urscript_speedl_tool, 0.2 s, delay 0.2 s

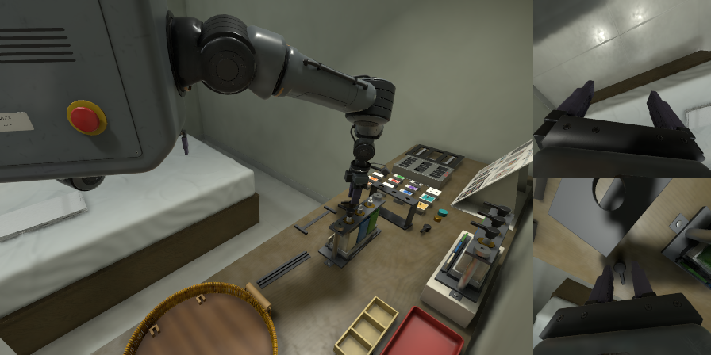R 334 578 816, -1 100 0, -6 0 -100, 33. L -376 419 917, 0 100 0, -99 0 -13, 94. Base. Camera 1423, -1 51 86, 100 1 0

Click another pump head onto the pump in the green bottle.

speedl(in_tool([0.000, -0.002, 0.005, 0.00, 0.00, 0.00]), a=5) # right
rq_move(164) # right
speedl(in_tool([0.000, 0.000, 0.000, 0.00, 0.00, 0.00]), a=5) # left
rq_move(0) # left
set_base([0.000, 0.000, 0.00])
